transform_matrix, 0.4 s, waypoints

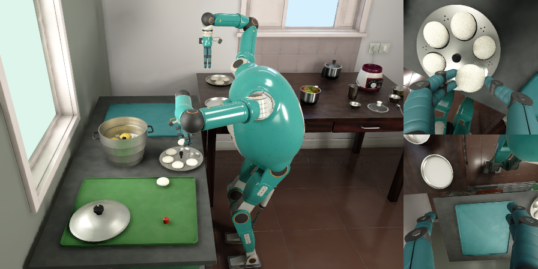R 245 -365 332, 0 0 -100, 0 100 0, 126, tips 0 -75 146, 12 74 147, -12 74 147. L 378 102 86, -1 0 -100, 47 -88 -1, 48, tips 0 33 145, 12 -32 147, -12 -32 146. Base. Camera 369 1680 1046, -4 -86 -51, -100 4 2
right matrix: -1.000 0.000 0.001 0.245 0.000 1.000 -0.001 -0.365 -0.001 -0.001 -1.000 0.332; gripper: 0.126; thumb: 0.000 -0.075 0.146; index: 0.012 0.074 0.147; middle: -0.012 0.074 0.147
left matrix: 0.881 0.474 -0.006 0.378 0.474 -0.881 0.004 0.102 -0.003 -0.006 -1.000 0.086; gripper: 0.048; thumb: 0.000 0.033 0.145; index: 0.012 -0.032 0.147; middle: -0.012 -0.032 0.146
base: 0.000 0.000 0.000

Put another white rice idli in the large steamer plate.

right matrix: -1.000 0.000 0.000 0.245 0.000 1.000 0.000 -0.365 0.000 0.000 -1.000 0.331
left matrix: 0.883 0.470 -0.006 0.375 0.470 -0.883 0.001 0.078 -0.005 -0.004 -1.000 0.074; gripper: 0.033; thumb: 0.000 0.030 0.145; index: 0.012 -0.030 0.146; middle: -0.012 -0.029 0.146
